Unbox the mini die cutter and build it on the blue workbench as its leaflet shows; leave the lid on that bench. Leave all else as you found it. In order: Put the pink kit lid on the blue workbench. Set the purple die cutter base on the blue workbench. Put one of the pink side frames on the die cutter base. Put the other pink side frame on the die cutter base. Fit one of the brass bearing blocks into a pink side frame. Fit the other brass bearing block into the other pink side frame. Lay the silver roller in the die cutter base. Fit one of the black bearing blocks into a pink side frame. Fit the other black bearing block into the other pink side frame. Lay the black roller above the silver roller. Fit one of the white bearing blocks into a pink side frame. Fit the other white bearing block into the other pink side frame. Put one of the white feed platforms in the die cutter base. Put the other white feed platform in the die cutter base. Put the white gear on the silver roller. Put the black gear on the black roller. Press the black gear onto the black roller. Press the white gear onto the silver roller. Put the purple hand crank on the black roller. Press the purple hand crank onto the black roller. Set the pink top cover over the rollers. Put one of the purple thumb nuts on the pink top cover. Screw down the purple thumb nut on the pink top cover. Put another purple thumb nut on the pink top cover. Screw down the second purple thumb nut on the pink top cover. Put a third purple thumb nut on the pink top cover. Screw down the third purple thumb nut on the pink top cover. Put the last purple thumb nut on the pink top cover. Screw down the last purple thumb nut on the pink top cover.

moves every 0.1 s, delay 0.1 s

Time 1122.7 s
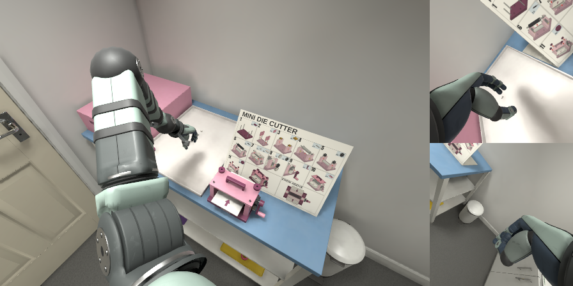C546 R633628194500600499556501583000t518537568i515538604m505537562r491534556e587522184 L478652396500600500448500414038t513486604i520435605m505435605r491466555e454544341 E554546

B461549500
B463546500
B467541500
B471536499
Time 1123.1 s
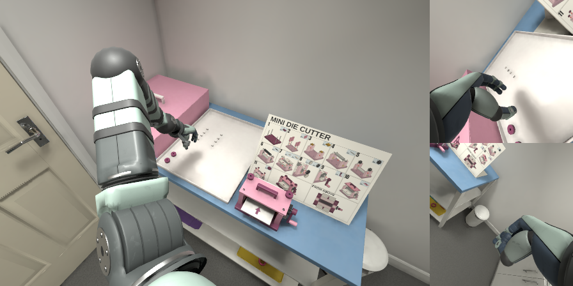C546 R633628194500600499556501583000t518537568i515538604m505537562r491534556e588523184 L479652396500600500448500414038t513486604i520435605m505435605r491466555e455544340 E554546

B476531499
B481525500
B486517500
B492510500
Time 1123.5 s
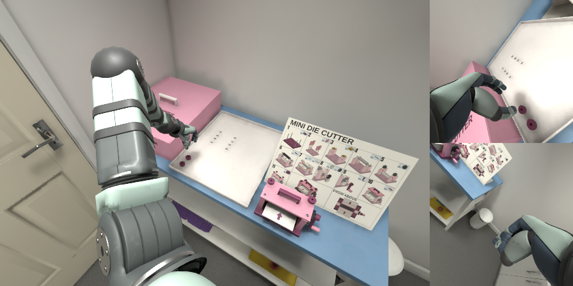C546 R633627194500600499556501583000t518537568i515538604m505537562r491534556e591523183 L479652396500600500448500414038t513486604i520435605m505435605r491466555e458544340 E554546

hold
hold
hold
hold
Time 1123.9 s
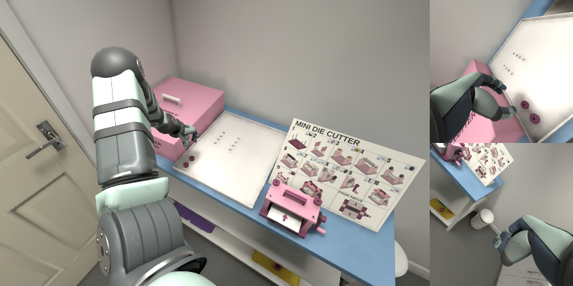C546 R633628194499600499556501583000t518537568i515538604m505537562r491534556e591523183 L479652396500600500448500414038t513486604i520435605m505435605r491466555e457544340 E554546

hold
hold
hold
hold
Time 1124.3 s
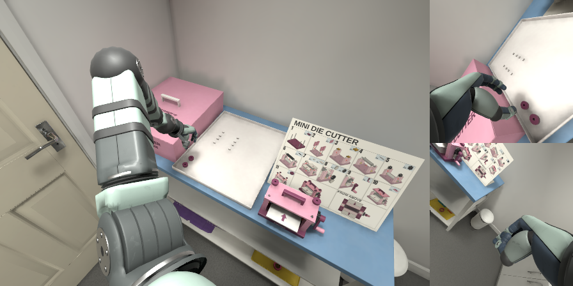C546 R633628194500600499556501583000t518537568i515538604m505537562r491534556e590522183 L478652396500600500448500414038t513486604i520435605m505435605r491466555e457544340 E554546

hold
L498504507
L494509514
L493511517
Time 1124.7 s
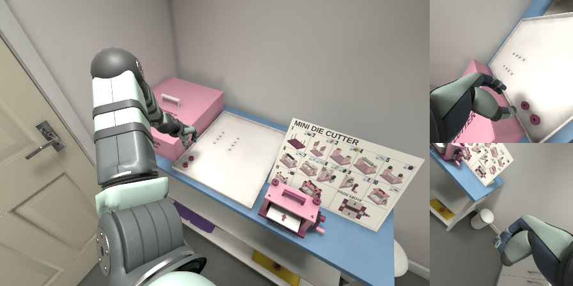C546 R633628195499600499556501583000t518537568i515538604m505537562r491534556e590522184 L477653398500600500448500414038t513486604i520435605m505435605r491466555e456547341 E554546

L494510515
L497505509
L499500502501499500500
hold
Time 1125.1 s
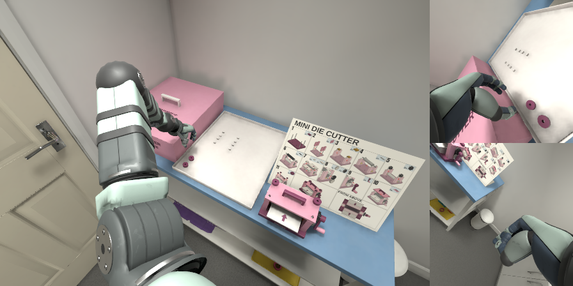C546 R633628194500600499556501583000t518537568i515538604m505537562r491534556e590522183 L476657403500600500449500414038t513486604i520435605m505435605r491466555e455552342 E554546

hold
hold
hold
L500510499
